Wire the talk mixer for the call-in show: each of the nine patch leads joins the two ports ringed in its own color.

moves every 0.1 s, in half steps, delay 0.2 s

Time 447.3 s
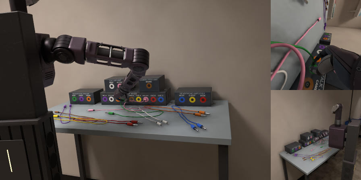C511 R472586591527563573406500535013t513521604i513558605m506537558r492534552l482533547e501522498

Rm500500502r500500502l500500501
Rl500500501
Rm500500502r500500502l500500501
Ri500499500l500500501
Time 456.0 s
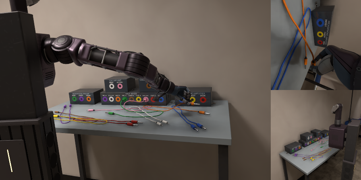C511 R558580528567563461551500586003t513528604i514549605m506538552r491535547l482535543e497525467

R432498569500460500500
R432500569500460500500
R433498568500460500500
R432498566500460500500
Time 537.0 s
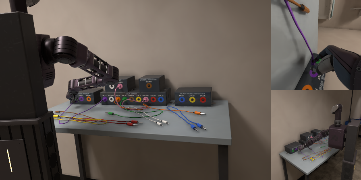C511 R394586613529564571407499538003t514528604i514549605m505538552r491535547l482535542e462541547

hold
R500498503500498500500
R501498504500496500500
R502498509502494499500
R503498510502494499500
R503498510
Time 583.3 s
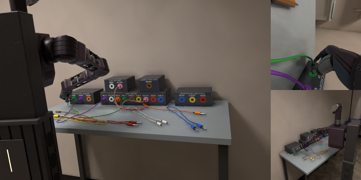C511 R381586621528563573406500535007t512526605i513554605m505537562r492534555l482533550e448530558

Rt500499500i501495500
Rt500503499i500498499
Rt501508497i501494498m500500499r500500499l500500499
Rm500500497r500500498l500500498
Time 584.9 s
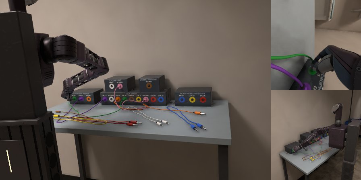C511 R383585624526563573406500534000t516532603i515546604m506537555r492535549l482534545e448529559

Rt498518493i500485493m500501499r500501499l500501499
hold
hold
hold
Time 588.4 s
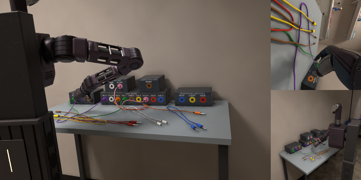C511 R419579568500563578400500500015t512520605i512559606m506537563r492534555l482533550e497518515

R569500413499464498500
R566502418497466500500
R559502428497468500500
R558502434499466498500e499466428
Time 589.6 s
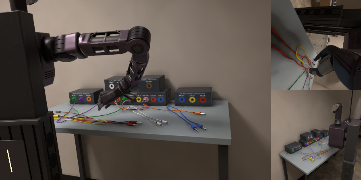C511 R455578521448565555428501431015t512520605i512559606m506537563r492534555l482533550e501500470

R549500446499460498500e500486510
R546500448498460497500e502490513
R544500449496460498500e502494509
R544500452499460498500e502494509
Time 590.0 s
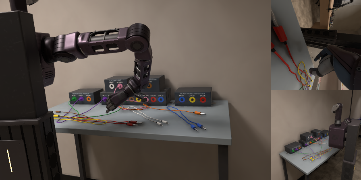C511 R464579509435565538450501413015t512520605i512559606m506537563r492534555l482533550e501498470

R540500453499462498500e504486525
R538500454499464498500e505474536
R538500454499464498500e504468542
R540500453499462498500e503472540
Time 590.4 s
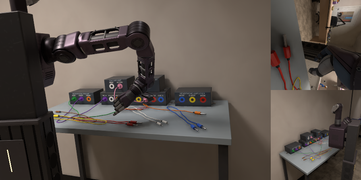C511 R474578497427566517478501403015t512520605i512559606m506537563r492534555l482533550e501494474

R540500450499460498500e501478532
R538500451499462498500e501486524
R536500455499462498500e500486523
R535498456499460498500e499484526
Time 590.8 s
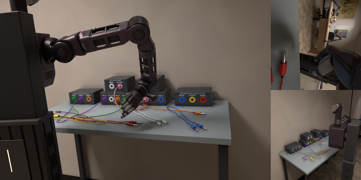C511 R481579487425566500501501400015t512520605i512559606m506537563r492534555l482533550e502489481

R533498458500460497500e498482524
R533498458500460497500e498482527
R533500458500460497500e497484530
R532500459499462498500e496484535
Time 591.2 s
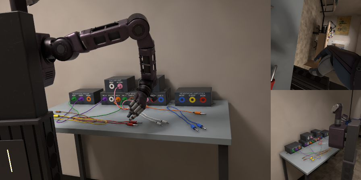C511 R489579478429567479529501404015t512520605i512559606m506537563r492534555l482533550e501485486

R532498459500462497500e496486531
R533498458500460497500
R530498457502460499500
R532498456500460500500
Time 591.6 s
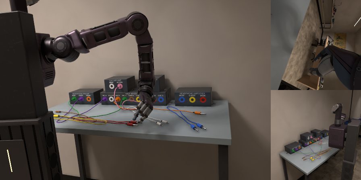C511 R496579468438568461554501416015t512520605i512559606m506537563r492534555l482533550e500482492

R532498456500460497500
R530498457500462497500
R529498458500462497500
R528500461500462497500
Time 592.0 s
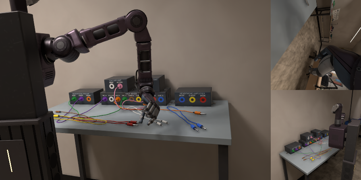C511 R504578458452569446575501434015t512520605i512559606m506537563r492534555l482533550e500480493

R527500462500462497500
R522498469500466500500
R515498476500476500500
R509498486500486500500
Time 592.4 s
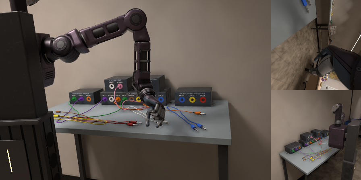C511 R510578450468569435590501456015t512520605i512559606m506537563r492534555l482533550e500480494

R504500495502492499500
hold
hold
hold
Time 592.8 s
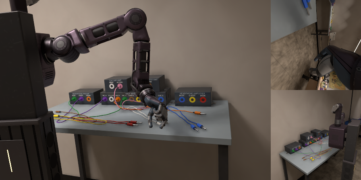C511 R511579448473570434593501463015t512520605i512559606m506537563r492534555l482533550e500480494

hold
hold
R498498501
hold
R500498503
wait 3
B499499502
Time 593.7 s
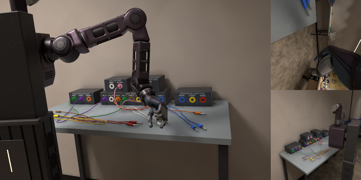C511 R512578449473570434593501462015t512520605i512559606m506537563r492534555l482533550e500480494

B494495510
B487488523
B480480538
B473473551
B468467561
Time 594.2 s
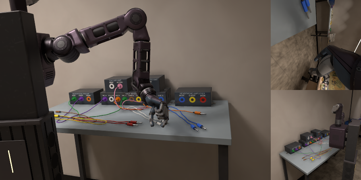C511 R517578452477569432595500469015t512520605i512559606m506537563r492534555l482533550e503480496

B464463569
B462461572
B462460574
B463461572
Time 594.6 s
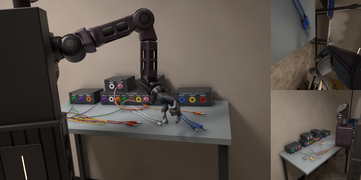C511 R532578461489570429599501485015t512520605i512559606m506537563r492534555l482533550e511480503

B465464567
B469469558
B475474548
B482482535
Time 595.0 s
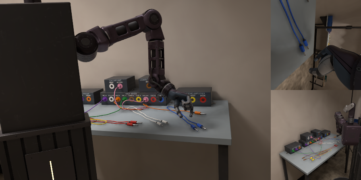C511 R547579475504570428600501506015t512520605i512559606m506537563r492534555l482533550e517480512

B490490520
R494498501
hold
hold
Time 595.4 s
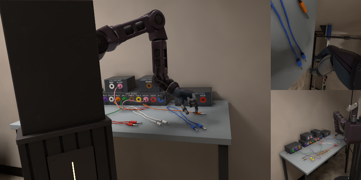C511 R552579482510570429599501515015t512520605i512559606m506537563r492534555l482533550e519480515

hold
hold
hold
hold
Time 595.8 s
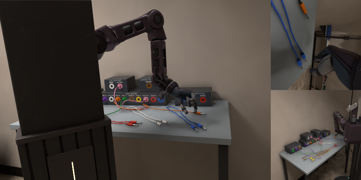C511 R552578482510570429599501515015t512520605i512559606m506537563r492534555l482533550e519480515

R497510490498500498500
R497522478494500499500
R498538466492502499500
R497544460490502497500
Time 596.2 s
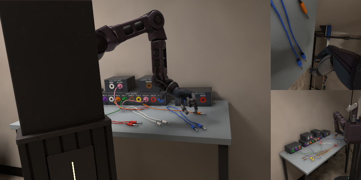C511 R552580481510569428599500515015t512520605i512559606m506537563r492534555l482533550e520483515

R496544464492502497500
R497538472494500499500
R496530484496500498500
R497524494
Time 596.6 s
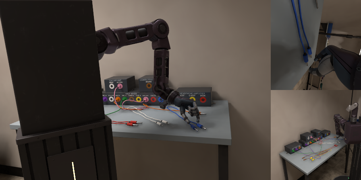C511 R552589473510564423599500513015t512520605i512559606m506537563r492534555l482533550e524494512

R496518500
R490512501
R480506498
R473500497
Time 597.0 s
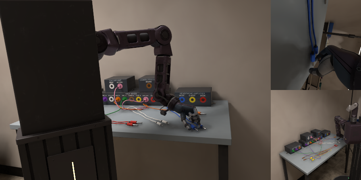C511 R551593472510563423599500513015t512520605i512559606m506537563r492534555l482533550e526498510

R471496497
R473492497
R484480502500504500500
R499468510500510500500
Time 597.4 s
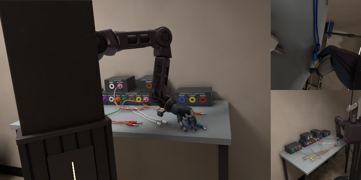C511 R546593472511563423599500513015t512520605i512559606m506537563r492534555l482533550e526498510

R513456527500520500500
R521452540500528500500
R519458542500528500500
R514468533500522500500
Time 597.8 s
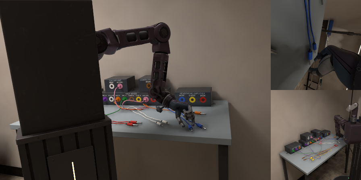C511 R547587475503563422600500504015t512520605i512559606m506537563r492534555l482533550e523490513

R506482517500514500500
hold
hold
hold
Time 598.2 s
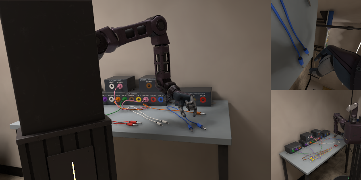C511 R549581481492563423599500490015t512520605i512559606m506537563r492534555l482533550e521485514

hold
R498508498500498500500
R498520496
R497536492500498500500
R497546492
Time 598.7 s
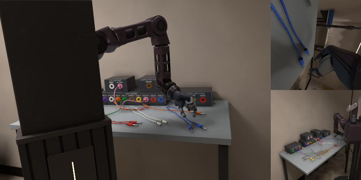C511 R549583480493563423600500491015t512520605i512559606m506537563r492534555l482533550e522487513

R497544492500498500500
R498534496
R496522498
R496514500
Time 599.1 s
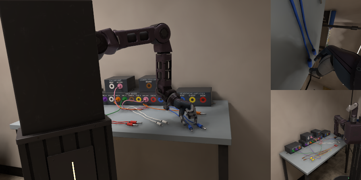C511 R549592479493563422600500492015t512520605i512559606m506537563r492534555l482533550e525496511

hold
hold
hold
Rt500506500i500493500
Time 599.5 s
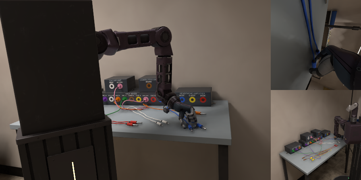C511 R549594479493563423600500492015t512520605i512559606m506537563r492534555l482533550e525498511

hold
Rt500506500i500493500
Rt500505500i501494500
Rt501503499i501495499
Rt501511496i502488495m500500498r500500499l500500499
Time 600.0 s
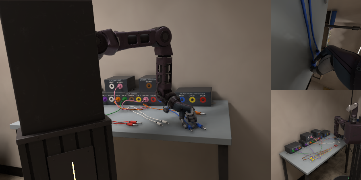C511 R549594479493563423600500492005t512526605i513552606m506537563r492534555l482533550e525498511

Rt502519492i503480491m500500497r500500498l501500498
Rt502523490i504479490
R498498500i502479490m500500497r500500498l501500498
R498498502t504522491i500478489m500500497r500500498l501500498
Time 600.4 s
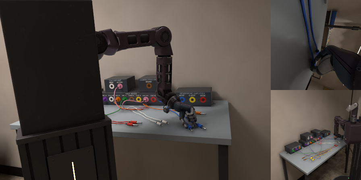C511 R549593479494563422600500492002t511529604i517549605m506537560r492534554l482533549e525497511

R498482500t506515495i501485494r500500498
R498466498t507509498i500490497m500500497r500500498l500500498
R498460498r500500498l500500498
R498464500t504510497m500500498r500500498l500500498
